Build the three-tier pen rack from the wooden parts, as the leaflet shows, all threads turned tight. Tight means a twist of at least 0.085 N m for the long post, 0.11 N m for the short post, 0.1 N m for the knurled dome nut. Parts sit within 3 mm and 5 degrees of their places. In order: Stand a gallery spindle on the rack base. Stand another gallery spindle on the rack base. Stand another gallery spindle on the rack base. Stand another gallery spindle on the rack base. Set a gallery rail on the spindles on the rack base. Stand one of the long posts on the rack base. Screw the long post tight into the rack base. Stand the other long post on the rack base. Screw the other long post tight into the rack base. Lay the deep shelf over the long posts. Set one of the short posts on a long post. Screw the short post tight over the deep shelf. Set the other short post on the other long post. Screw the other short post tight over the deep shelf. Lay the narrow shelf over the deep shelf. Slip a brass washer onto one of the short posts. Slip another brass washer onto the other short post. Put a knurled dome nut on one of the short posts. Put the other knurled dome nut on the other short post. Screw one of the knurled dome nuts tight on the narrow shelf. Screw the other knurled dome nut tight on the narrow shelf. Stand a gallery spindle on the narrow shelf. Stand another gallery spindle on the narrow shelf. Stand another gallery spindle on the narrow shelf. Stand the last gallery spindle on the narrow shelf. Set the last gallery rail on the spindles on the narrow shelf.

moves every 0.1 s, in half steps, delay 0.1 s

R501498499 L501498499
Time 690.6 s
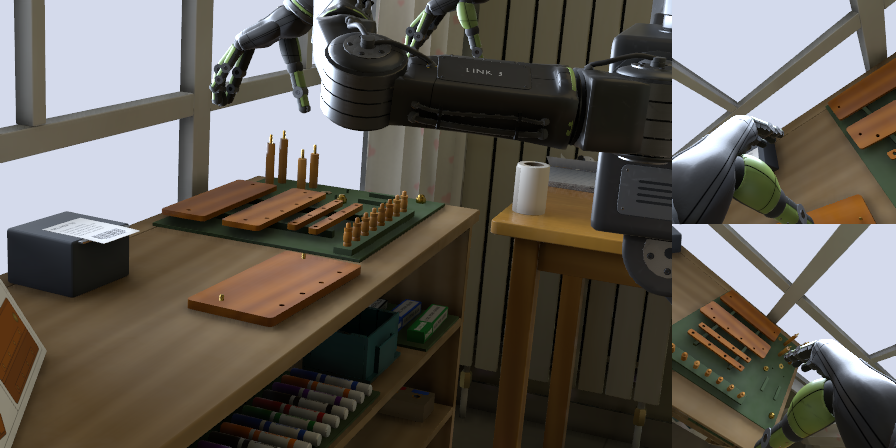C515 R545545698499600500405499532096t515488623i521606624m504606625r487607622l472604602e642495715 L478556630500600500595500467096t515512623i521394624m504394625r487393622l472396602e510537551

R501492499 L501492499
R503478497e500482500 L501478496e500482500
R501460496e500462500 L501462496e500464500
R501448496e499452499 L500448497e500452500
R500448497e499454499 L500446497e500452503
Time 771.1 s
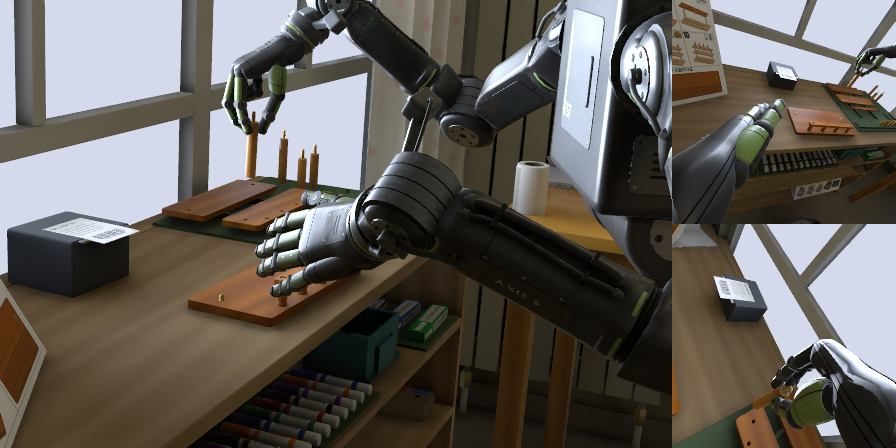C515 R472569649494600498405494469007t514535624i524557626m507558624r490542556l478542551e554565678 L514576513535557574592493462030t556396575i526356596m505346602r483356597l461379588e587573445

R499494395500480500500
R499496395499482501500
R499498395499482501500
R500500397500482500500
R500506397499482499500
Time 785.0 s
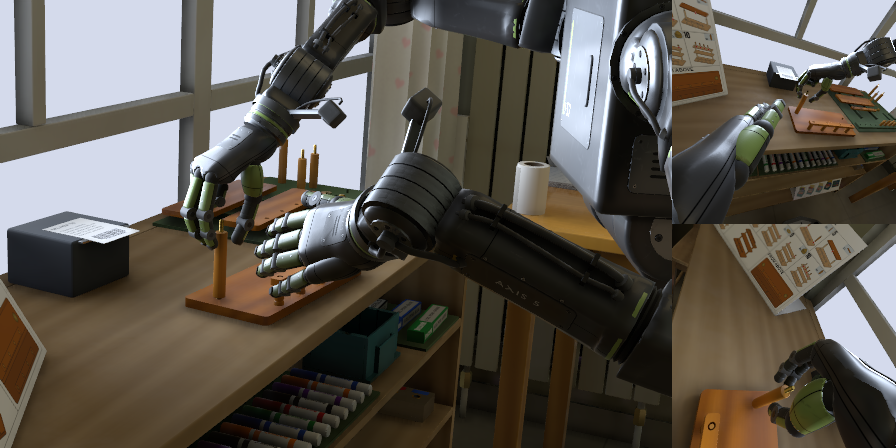C515 R470591577496600497428495431025t515527624i523567626m506567625r490541564l478539557e520514659 L513576513535557574592493462030t556396575i526356596m505346602r483356597l461379588e587574445

R500498503497456500500
R499496501499456501500r500499501e500522506
R501498501500454500500l501500501e502560516
R501498501499454499500e503578517
R501498504499454499500e501572507
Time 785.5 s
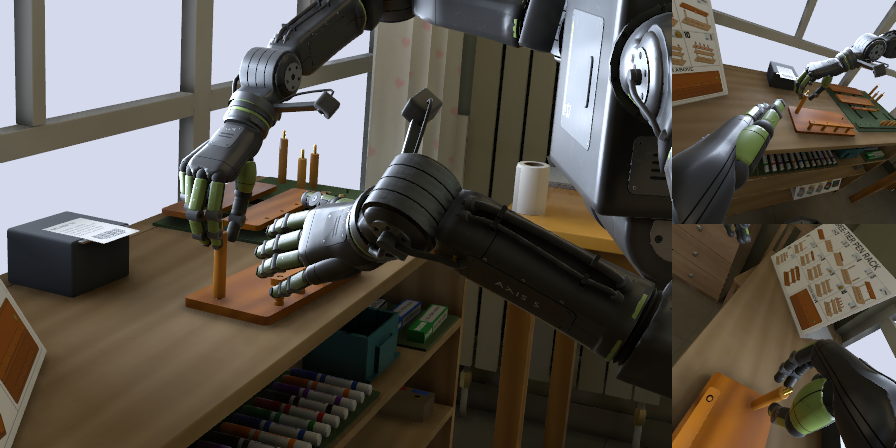C515 R470591577498600495457495410025t515527624i523567626m506567625r490540566l479539559e521523661 L513576513535557574592493462030t556396575i526356596m505346602r483356597l461379588e587573445

R503500503500452500500e496568490
R503500500500434500500e488580472
R497494500499412501500e475574439
R501504501500396500500
R499496499500386500500
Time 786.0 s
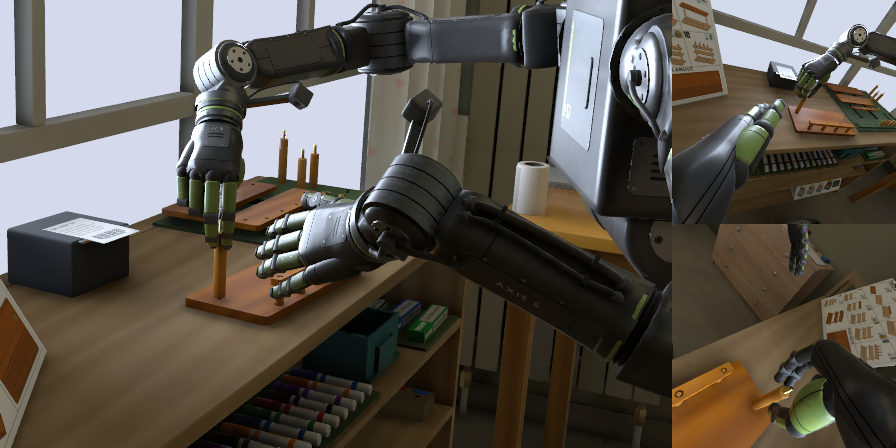C515 R469591578501600494528494404025t515527624i523567626m506567625r490540566l479539559e516540650 L513576513535557574592493462030t556396575i526356596m505346602r483356597l461379588e587574445

R501498499499406499500
R503494497499452499500
hold
hold
hold
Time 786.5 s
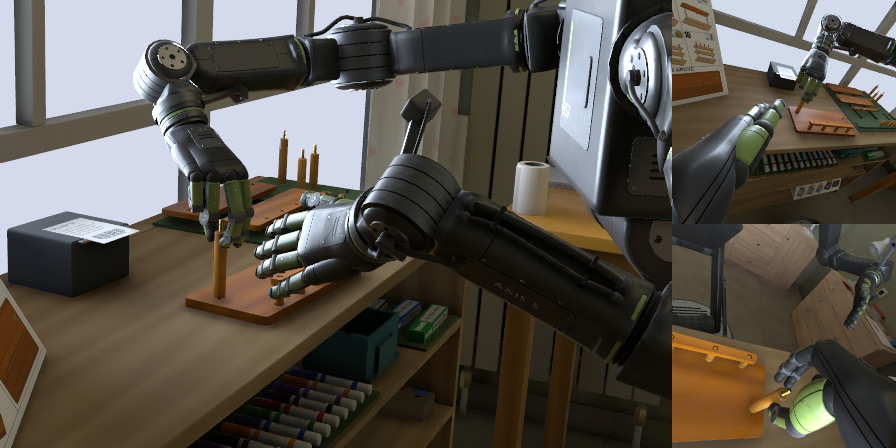C515 R470591577504600494565493424025t515527624i523567626m506567625r490540566l479539559e511540635 L513576513535557574592493462030t556396575i526356596m505346602r483356597l461379588e587574445

hold
R500498500
R500500500501500501500
R500500500
hold
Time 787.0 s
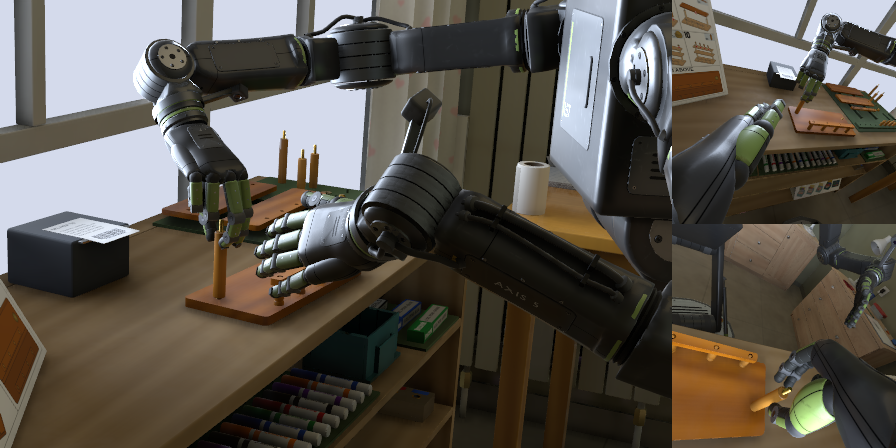C515 R469591577504600495565494424025t515527624i523567626m506567625r490540566l479539559e511540635 L513576513535557574592493462030t556396575i526356596m505346602r483356597l461379588e587574445

hold
R500496503
R499496504t500503501i500494500m500495500
R499496504
Rt500504501i500494500m500495500
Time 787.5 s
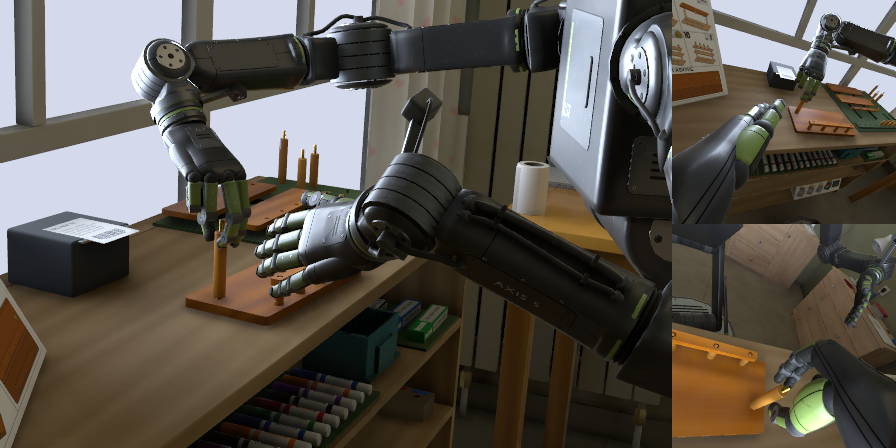C515 R468591578504600495565494424019t515529625i523563626m506563625r490540566l479539559e511539634 L513576513535557574592493462030t556396575i526356596m505346602r483356597l461379588e587574445

Rt500505500i500494500m500495500
Rt500506500i500498500m500495500
Rt500506499i500499499m500495500
Rt500506500m500495500
Rt500502499i500496499m500499499
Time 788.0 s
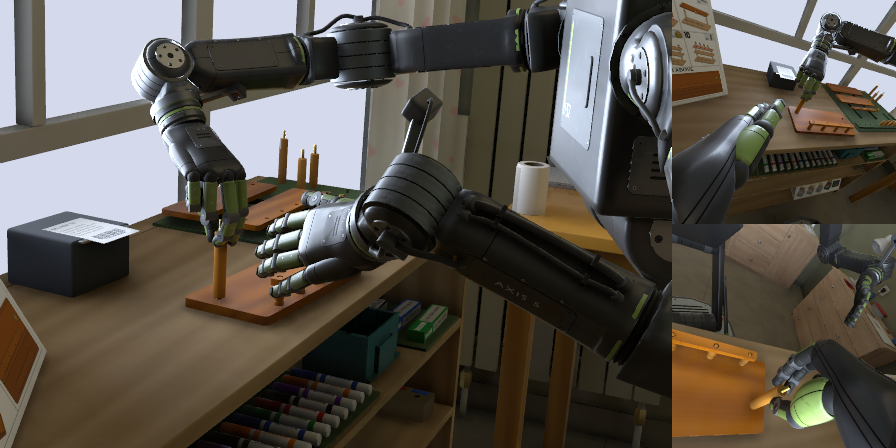C515 R468591577504600495565494424009t515535625i524561626m506557626r490540566l479539559e511539634 L513576513535557574592493462030t556396575i526356596m505346602r483356597l461379588e587574445

Rt501506498i499493499m500498498r500501499l500500499
Rt501510496i499491498m500496497r500500497l500500497
R503498503500508500500
R503500503500546500500t501507498i499494498m500497499r500500497e516498561
R504500504501588501500r500500497l501501498
R507500507501606501500t501508498i498494498l501501498
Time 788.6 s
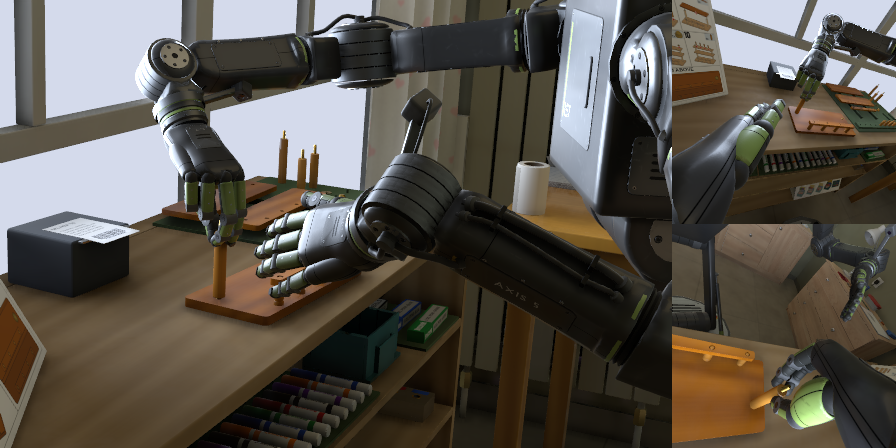C515 R468591578503600495546495411007t515536624i525559626m506557625r491540562l479539557e514539646 L513576513535557574592493462030t556396575i526356596m505346602r483356597l461379588e587574445

R507500504499606501500t502509497m500497499r500500497l500501498e545482597
R507500501499592501500t502510497i498493498m500496498r499500497l500500498e533444572
R506500500499570501500t503511497m500495498l500500498e516430538
R506500500499556501500r500501498l500500498e507434518
R504500501500552500500r500501498l500501498
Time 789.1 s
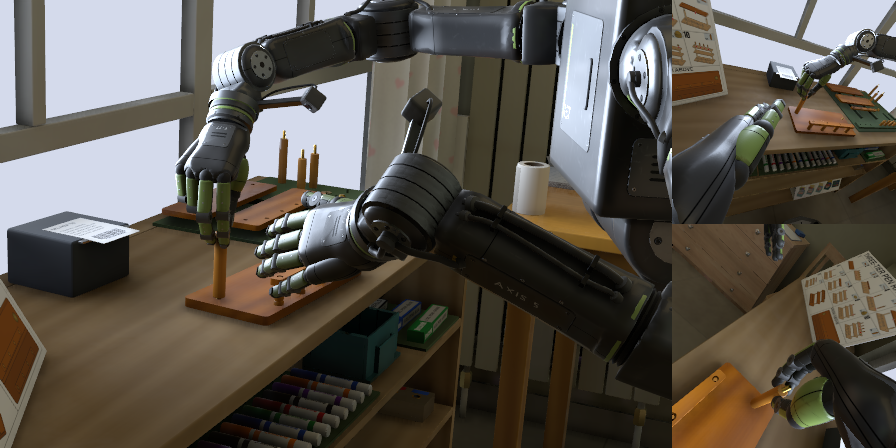C515 R469591578498600495467495406007t514536624i524559626m506557625r490540559l479540553e521526662 L513576513535557574592493462030t556396575i526356596m505346602r483356597l461379588e587573445

R504500501500552500500m500496498e501442499
R506500500500550500500
R506500500500550500500i498492497r500501499l500501499
R504500499500552500500
R504500499501552501500
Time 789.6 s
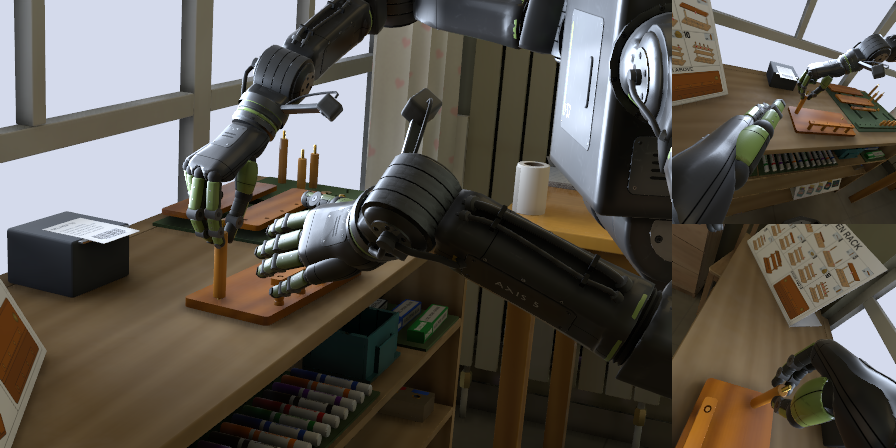C515 R470591578496600496428494431007t514536624i524559626m506557625r490541556l478542551e521518661 L513576513535557574592493462030t556396575i526356596m505346602r483356597l461379588e587574445

R504500499501558501500t504510496r499502499
R503500497501580501500e476520462
R501500496501600501500
R503500494501614501500e455518411
R500498494501620501500
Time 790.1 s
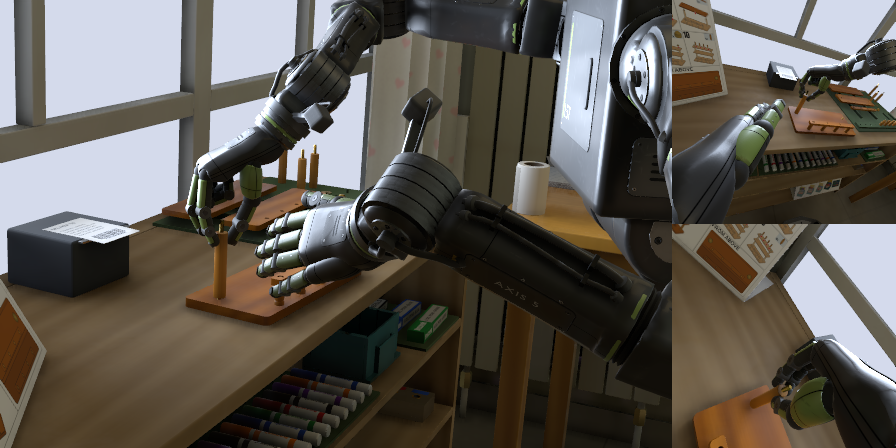C515 R470591577494600499400494495007t514536624i524559626m506556624r490543556l478542551e514524649 L514576513535557574592493462030t556396575i526356596m505346602r483356597l461379588e587574445

R499498493501620501500e462524382
R501498496501612501500t503509498i499495498m500498499
R503496497503570500500t501503500i500499500m500499500
R504498499501518499500t500499500i500501500m500501500
R503498503501456499500t500497500i500503500m500503500
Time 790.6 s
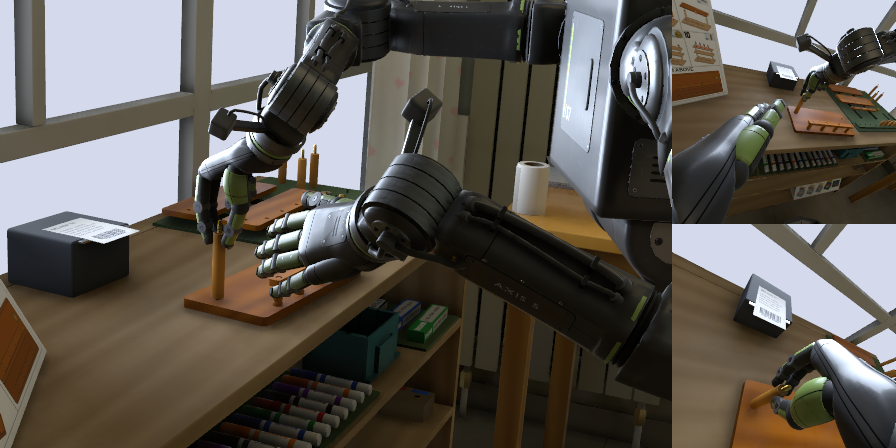C515 R469591576495600504430494572008t514535624i524560626m506557625r490543556l478542551e509529629 L513576513535557574592493462030t556396575i526356596m505346602r483356597l461379588e586574445

R500500506501408499500t500495500i500505500m500505500e516472580
R501498507499386499500t500492500i500507499m500509500r500498504l501498503
R503498506499382499500m500508500l501497504e539476611
R501498504499384499500t501497500i500503500m500505500r500498507l500499504
R501498504499390499500r500500504l500499502e539480575
